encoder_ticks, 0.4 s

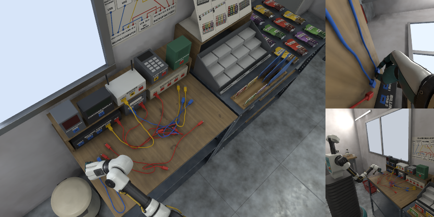R joints 25 4 90 29 -63 -88, 632 -209 844, 67 -24 -71, 33 94 -1, 3, tips 15 34 124, 16 59 126, 7 44 68, -10 40 60, -21 40 54. Torso joints 332. Base. Camera 212 -91 1967, 25 -44 -86, -82 -57 5
2334,2095,3077,2380,1329,1051,3,15,34,124,16,59,126,7,44,68,-10,40,60,-21,40,54,332,0,0,2048

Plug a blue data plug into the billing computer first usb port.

2346,2100,3092,2381,1301,1063,0,18,58,114,21,32,114,7,44,63,-10,41,57,-21,41,52,332,0,0,2048
